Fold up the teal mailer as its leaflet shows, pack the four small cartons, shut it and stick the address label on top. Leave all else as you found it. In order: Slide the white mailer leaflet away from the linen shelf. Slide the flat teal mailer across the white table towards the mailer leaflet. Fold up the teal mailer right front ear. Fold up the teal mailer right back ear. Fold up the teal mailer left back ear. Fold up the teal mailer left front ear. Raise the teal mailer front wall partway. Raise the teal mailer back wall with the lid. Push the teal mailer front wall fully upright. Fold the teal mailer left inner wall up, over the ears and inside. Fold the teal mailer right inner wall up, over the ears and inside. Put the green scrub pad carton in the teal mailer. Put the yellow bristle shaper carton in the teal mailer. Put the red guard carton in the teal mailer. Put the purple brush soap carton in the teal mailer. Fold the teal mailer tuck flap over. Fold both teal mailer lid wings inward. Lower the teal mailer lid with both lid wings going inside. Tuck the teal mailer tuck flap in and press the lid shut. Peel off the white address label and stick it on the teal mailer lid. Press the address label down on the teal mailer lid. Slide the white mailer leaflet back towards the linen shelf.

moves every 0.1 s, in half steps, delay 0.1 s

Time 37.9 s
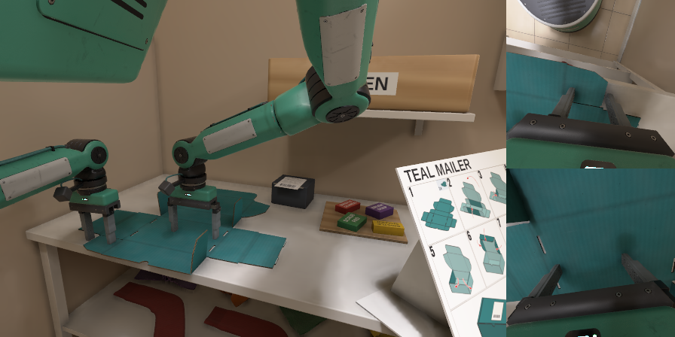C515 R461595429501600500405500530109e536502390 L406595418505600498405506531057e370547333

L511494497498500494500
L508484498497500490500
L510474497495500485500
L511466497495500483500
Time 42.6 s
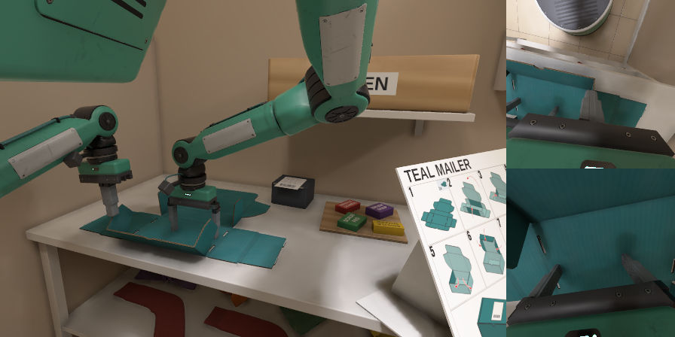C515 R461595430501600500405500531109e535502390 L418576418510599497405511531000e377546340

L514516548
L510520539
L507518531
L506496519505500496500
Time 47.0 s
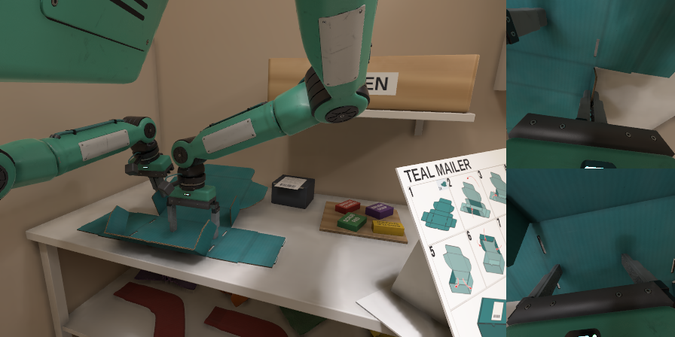C515 R460595429500600500404500529109e536502390 L431581461515594530405505532003e386537357

L487514435
L489526441494502502500
L491534450
L494540460
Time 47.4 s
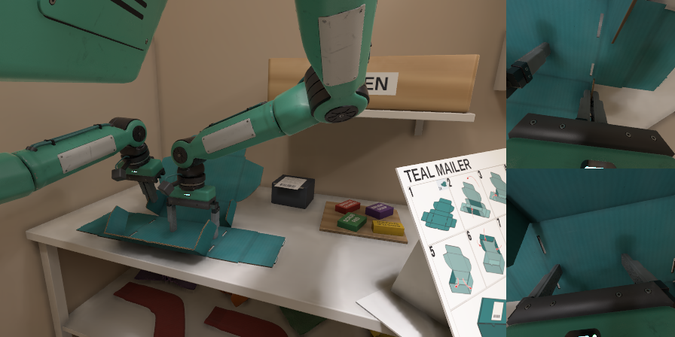C515 R460595429500600500404500529109e535502390 L428582450512594531405502532003e382542348

R506522498501502502497 L497540468
R505500494501496502500 L501532481
R503472491501488504500e523480506 L503522491
R496434487502470508497e534460511
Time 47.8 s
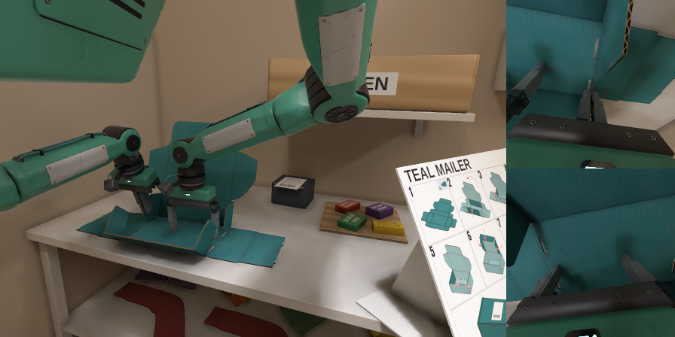C515 R460595429500600500404500526106e537501390 L426587445512595530405502532003e381544345

R497408482504452507500e541448513
R499414475506442507497e540450509
R502430472506440505500e537454506
R507444473506440505497
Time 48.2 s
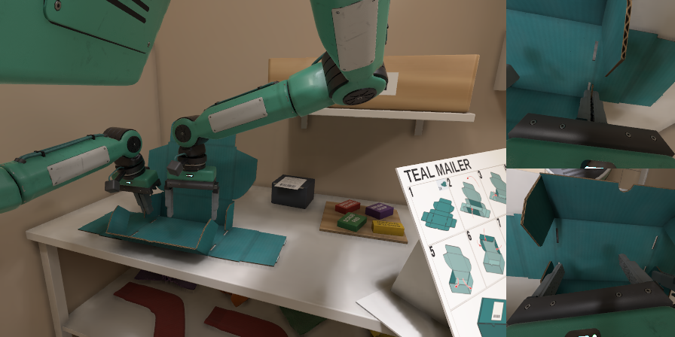C515 R461579425495600503400495492100e546490392 L427587445513595530405503532003e381544345

R508454472506440505500
R512466471505442503497
R514476471507440502500
R519488467507440502497e527476494
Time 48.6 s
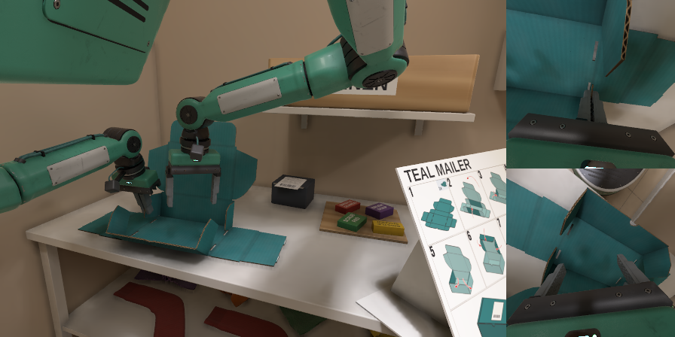C515 R463570419491600503414494450094e553484391 L427587445513595530405503532003e381544345

R523498466506440500500
R531504466508442500497
R537508462508442500500
R539510463506446500497
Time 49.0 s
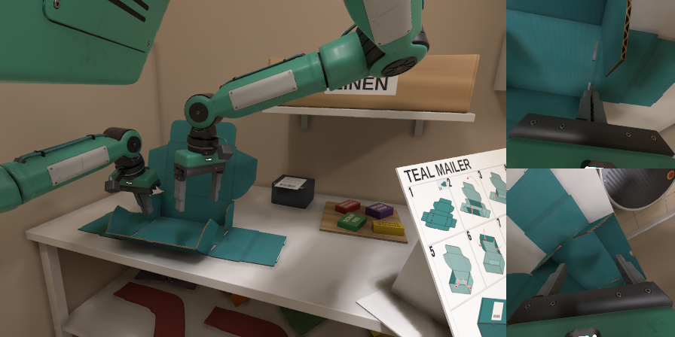C515 R469570412488599505443497418088e561481388 L427587445513595530405503532003e381544345

R536512468506454500500
R521508479504472501497
R506504492
R500500500500498500497
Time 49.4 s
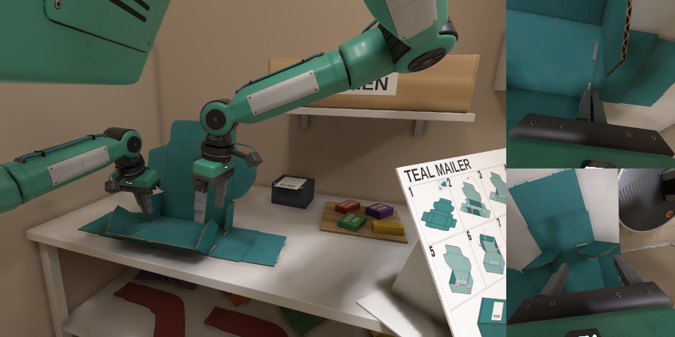C515 R475571407486599505468500405082e565479385 L427587445513595530405502532003e381544345

hold
R498498499500500500497
Re493494506
R499498498500500500497
